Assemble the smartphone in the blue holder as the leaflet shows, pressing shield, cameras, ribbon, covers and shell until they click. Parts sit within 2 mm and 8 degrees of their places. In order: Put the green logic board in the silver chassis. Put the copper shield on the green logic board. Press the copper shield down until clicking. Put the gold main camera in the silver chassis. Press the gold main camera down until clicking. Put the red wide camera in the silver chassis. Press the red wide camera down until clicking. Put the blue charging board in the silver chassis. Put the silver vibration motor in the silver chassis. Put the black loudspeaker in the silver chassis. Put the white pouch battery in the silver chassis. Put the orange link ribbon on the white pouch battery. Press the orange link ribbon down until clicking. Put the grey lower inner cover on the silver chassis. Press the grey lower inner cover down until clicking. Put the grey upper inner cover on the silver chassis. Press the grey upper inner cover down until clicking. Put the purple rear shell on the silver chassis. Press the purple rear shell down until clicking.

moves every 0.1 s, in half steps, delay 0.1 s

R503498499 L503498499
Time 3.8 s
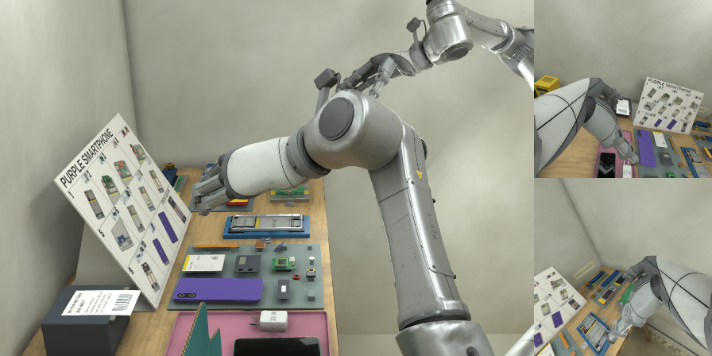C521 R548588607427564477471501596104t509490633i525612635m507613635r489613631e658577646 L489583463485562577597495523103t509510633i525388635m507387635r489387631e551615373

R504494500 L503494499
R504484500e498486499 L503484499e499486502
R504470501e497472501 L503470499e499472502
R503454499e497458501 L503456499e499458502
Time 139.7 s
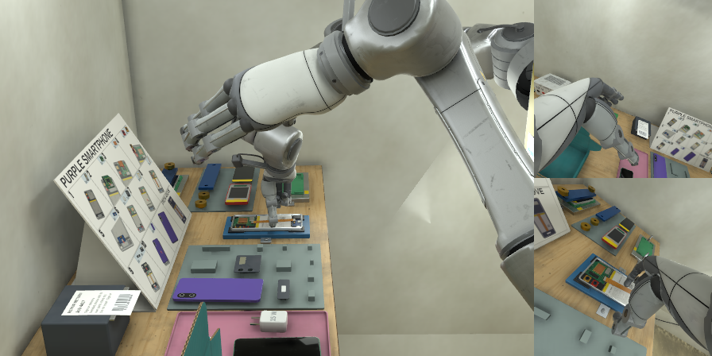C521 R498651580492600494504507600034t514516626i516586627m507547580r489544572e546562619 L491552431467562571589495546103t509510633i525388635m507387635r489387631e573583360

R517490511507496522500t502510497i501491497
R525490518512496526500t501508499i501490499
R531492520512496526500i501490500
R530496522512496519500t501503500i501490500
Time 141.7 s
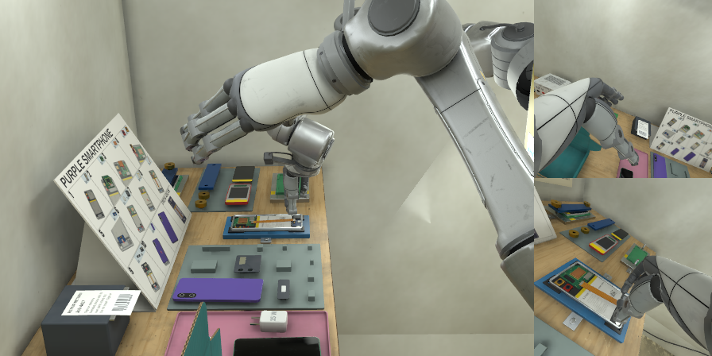C521 R508650589487599502495497600004t517536622i519566624m507547580r489544571e552559625 L491552432467562571589495546103t509510633i525388635m507387635r489387631e573583360

R491516501
R490524498502500501500
R493526497
R496522499502500501500
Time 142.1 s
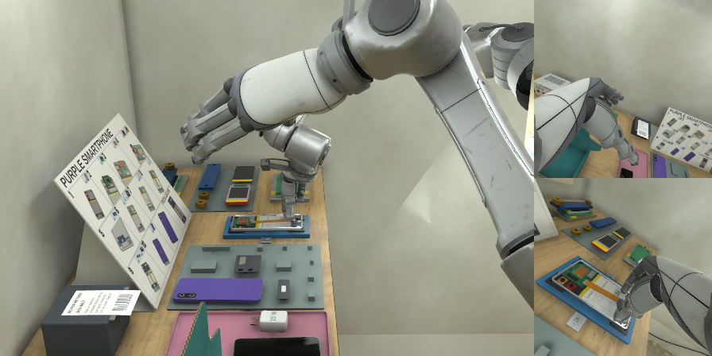C521 R506654589487599503495496600004t517536622i519566624m507547580r489544571e551561624 L491552432467562571589495546103t509510633i525388635m507387635r489387631e573583360

R500512500
R502504501
hold
Rt500501500i500498500
Rt501504500i500495500
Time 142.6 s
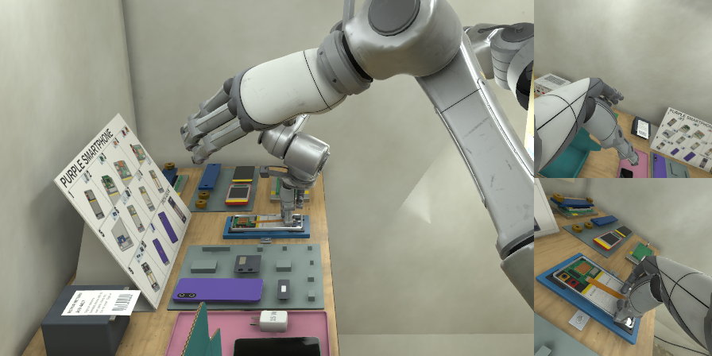C521 R505657589487599504495495600004t517536622i519566624m507547580r489544571e550563623 L491552432467562571589495546103t509510633i525388635m507387635r489387631e573583360

Ri500495500
Rt500501500i500499499
Rt500502500i500497499m500500499r500500499
Rm500500498r500500498
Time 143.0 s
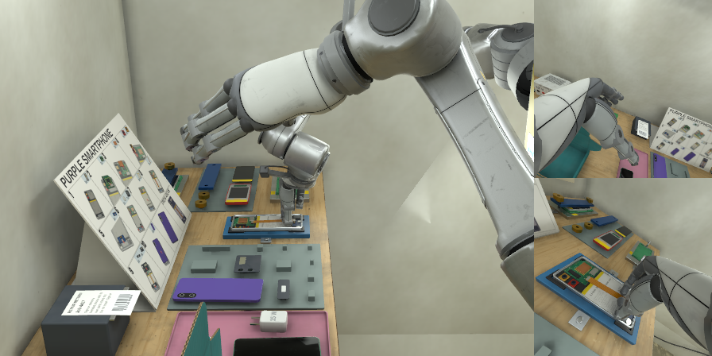C521 R505657589487599504495495600000t518539622i519562623m507547580r489544571e550563623 L491552432467562571589495546103t509510633i525388635m507387635r489387631e573583360

Rm500500497r500500497
Rt500499500i500501500m500501501r500500501
Rt500502499i500499499m500501501r500500501
Rm500501500r500500499
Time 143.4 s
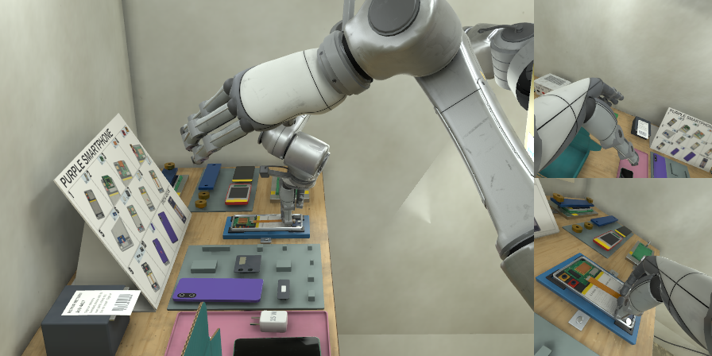C521 R505657589487599504495495600000t518540622i519560623m507547578r489544569e550563623 L491552432467562571589495546103t509510633i525388635m507387635r489387631e573583360

R502498501t500502500m500500498
R502496501
Rr500500499
R502496501i500498500m500500499
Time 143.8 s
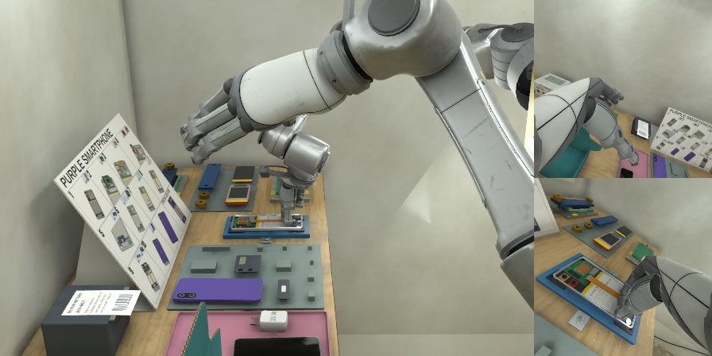C521 R505656589487599504495495600000t518540622i519561623m507547577r489544568e550563623 L491552432467562571589495546103t509510633i525388635m507387635r489387631e573583360

R502496501
R502494501
R502494501
R502494501
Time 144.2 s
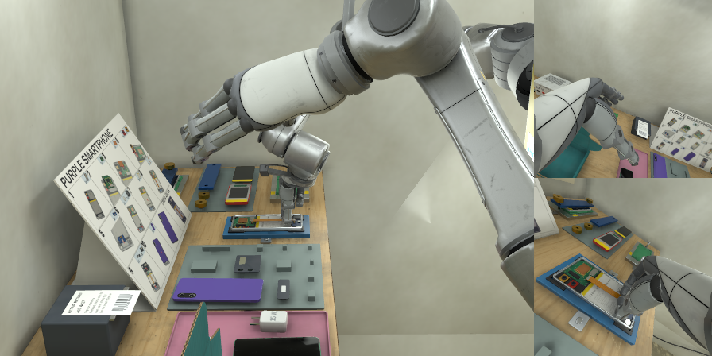C521 R505656589487599504495495600000t518540622i519560624m507547576r489544568e550562623 L491552432467562571589495546103t509510633i525388635m507387635r489387631e573583360

hold
hold
R503498499
hold
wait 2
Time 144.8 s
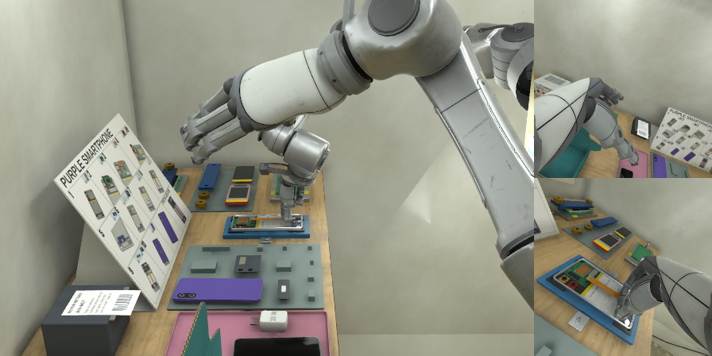C521 R505655589487599504495495600000t518540622i519560624m507547576r489544568e550562623 L491552432467562571589495546103t509510633i525388635m507387635r489387631e573583360

R501502498501506498500
R501504496499512497500
R501506496
hold
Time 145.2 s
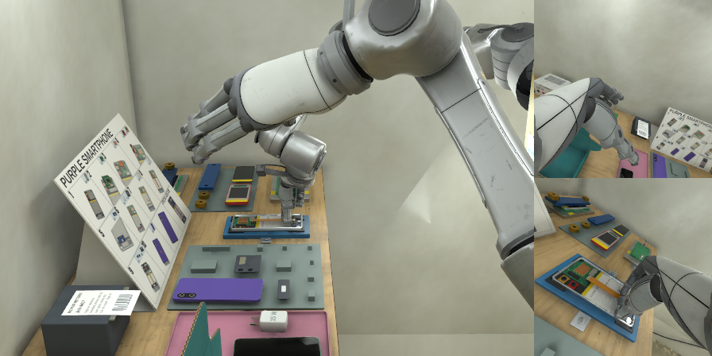C521 R505656588488599504500496600000t518540622i519560624m507547576r489544568e549564622 L491552431467562571589495546103t509510633i525388635m507387635r489387631e573583360

R502502501
hold
hold
hold
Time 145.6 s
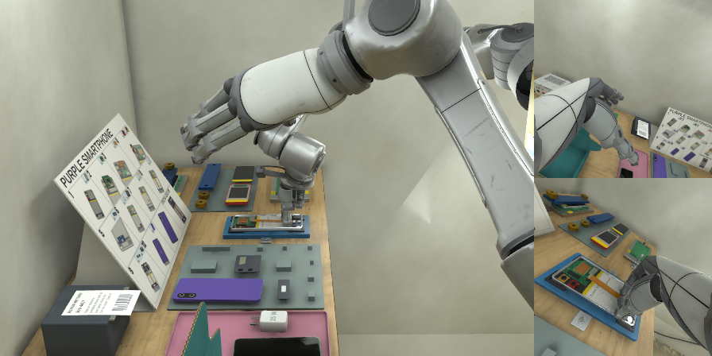C521 R505656588488599504500496600000t518540622i519560624m507547576r489544568e549564622 L491552432467562571589495546103t509510633i525388635m507387635r489387631e573583360

hold
R502500501
Rt500500499i500500499m500500501r500500501
Rt500498500i500503500m500500502r500500502
Rt499496500i499505500r500500503
Rm499500502
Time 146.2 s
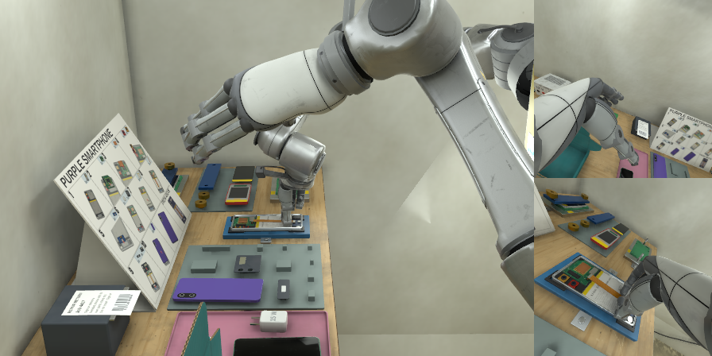C521 R505657588488599504500496600000t518540622i519561623m507547577r489544569e549564622 L491552432467562571589495546103t509510633i525388635m507387635r489387631e573583360

Rm499500502
Rt500498500m500500502r500500501
R502494501
R500490500t500498500i500502500
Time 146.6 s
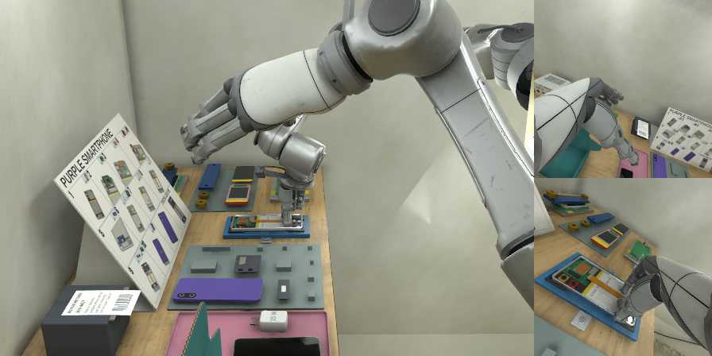C521 R505657588488599504500496600003t517537622i518565624m507547580r489544571e549564622 L491552432467562571589495546103t509510633i525388635m507387635r489387631e573583360

R492482488496500499500t499495500i499505500
R483476477493500495500t499492500i499508500
R473476469488500493500t499490500i499510500
R470482465484500492500t498489500i499510500
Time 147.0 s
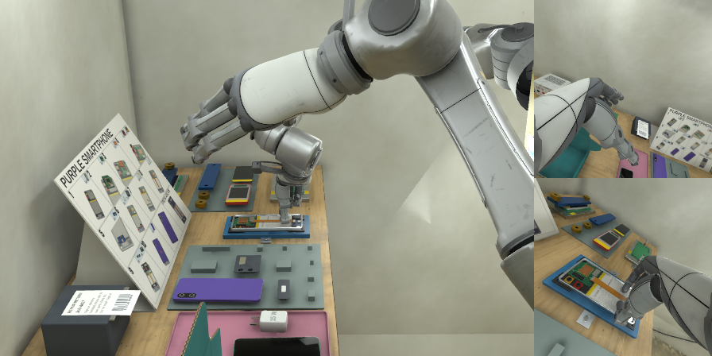C521 R503653586490599502500498600011t517532622i518570624m507547580r489544571e548562621 L491552432467562571589495546103t509510633i525388635m507387635r489387631e573583360

R476488472488500493500t498489501i499510501
R487492484493500497500t498490504i499510504
R496496494496500499500
hold
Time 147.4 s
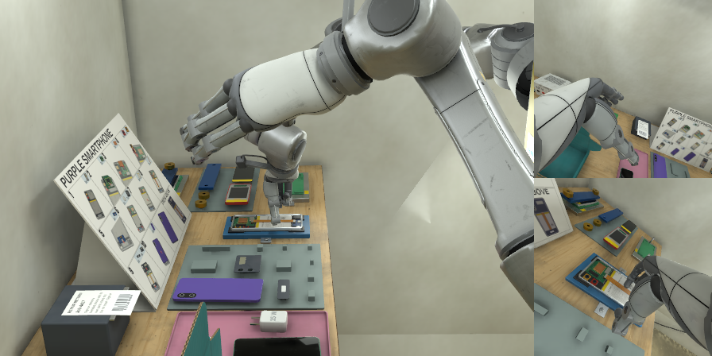C521 R498651580495600493500507600031t514518624i516584626m507547580r489544571e547562619 L491552431467562571589495546103t509510633i525388635m507387635r489387631e573583360

Rt500499501
Rt500499501
hold
hold
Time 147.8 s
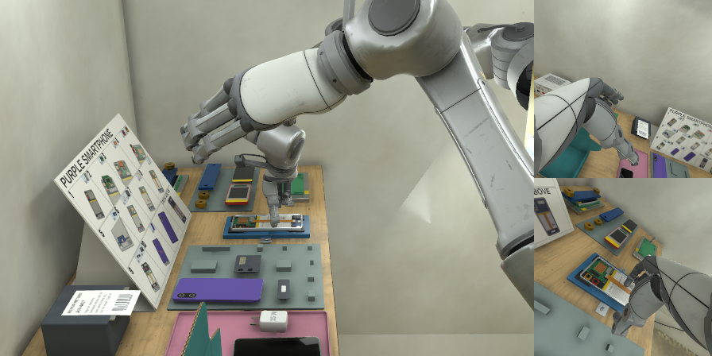C521 R498651579495600493500507600036t513515627i516587628m507547580r489544571e546562619 L491552432467562571589495546103t509510633i525388635m507387635r489387631e573583360

R502510501499500502500
R504520501
R504522501
R502516501
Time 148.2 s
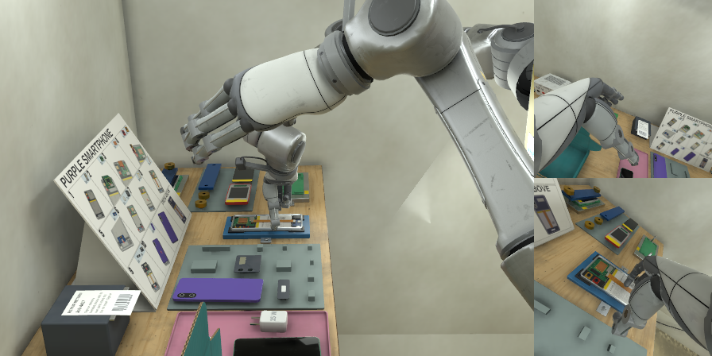C521 R498653579494600493500507600037t513514627i516587628m507547580r489544571e546563619 L491552431467562571589495546103t509510633i525388635m507387635r489387631e573583360

R502514501
R502520501
R502524501
R500528500i500501503
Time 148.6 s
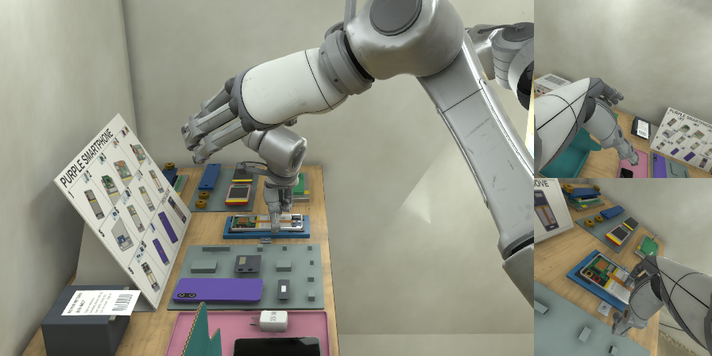C521 R498655580494600494500506600036t513514627i516586626m507547580r489544571e546565618 L491552431467562571589495546103t509510633i525388635m507387635r489387631e573583360

hold
R503526499i500502505
Ri500503505e500508500
hold
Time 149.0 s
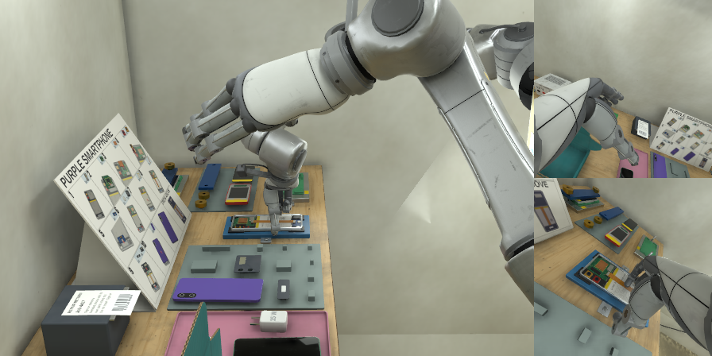C521 R498655580493600496500504600036t513514627i516585625m507547580r489544571e545565617 L492552431467562571589495546103t509510633i525388635m507387635r489387631e572583360

Ri500504505
R503524499
R503518499i501505506
R503508499
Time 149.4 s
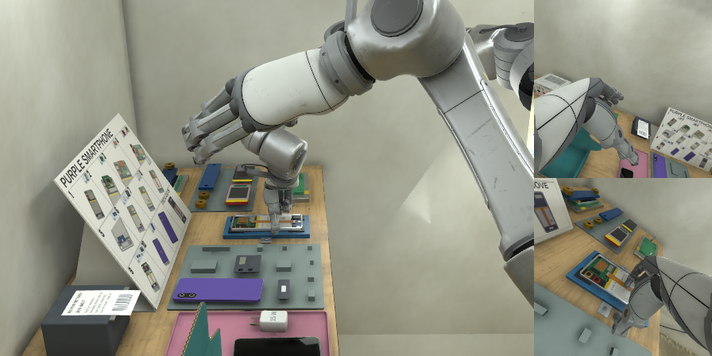C521 R498655580493600496500504600036t513514627i516586626m507547580r489544571e545564617 L491552431467562571589495546103t509510633i525388635m507387635r489387631e572583360

R502502501i501505504
R501496503i500505502
R501490503
R501484503i500504500
